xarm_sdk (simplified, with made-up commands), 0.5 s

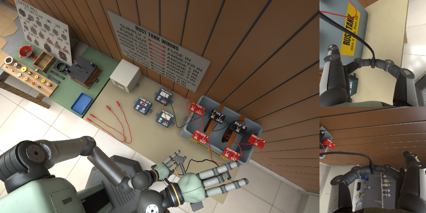R 606 -105 1378, 98 -16 -9, 9 -2 100, 6, tips 0 -14 128, 23 78 145, 0 9 132, -23 77 146. L 507 -51 896, 74 -16 -66, -65 -46 -61, 5, tips 0 14 128, 23 -86 142, 0 -9 130, -23 -88 140. Base. Camera 461 21 1969, 13 23 -96, 87 -50 -1
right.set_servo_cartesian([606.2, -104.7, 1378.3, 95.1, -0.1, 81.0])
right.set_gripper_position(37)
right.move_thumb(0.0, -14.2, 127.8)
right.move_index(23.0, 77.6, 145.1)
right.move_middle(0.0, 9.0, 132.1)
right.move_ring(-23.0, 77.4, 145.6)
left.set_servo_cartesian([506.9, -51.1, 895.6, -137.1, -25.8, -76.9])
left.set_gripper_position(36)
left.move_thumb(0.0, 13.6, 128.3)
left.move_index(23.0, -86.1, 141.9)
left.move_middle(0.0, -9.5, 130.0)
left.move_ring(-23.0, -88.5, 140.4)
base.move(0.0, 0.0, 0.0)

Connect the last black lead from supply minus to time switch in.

right.set_servo_cartesian([606.3, -104.4, 1378.4, 95.1, -0.2, 80.9])
right.set_gripper_position(0)
right.move_thumb(0.0, -7.4, 123.1)
right.move_index(23.0, 77.4, 145.2)
right.move_middle(0.0, -0.9, 126.3)
right.move_ring(-23.0, 76.5, 145.4)
left.set_servo_cartesian([478.1, -50.9, 906.7, -136.8, -12.9, -93.7])
left.set_gripper_position(0)
left.move_thumb(0.0, 2.4, 121.8)
left.move_index(23.0, -88.9, 140.0)
left.move_middle(0.0, 7.9, 119.2)
left.move_ring(-23.0, -90.3, 139.1)
base.move(0.0, -0.1, 0.0)
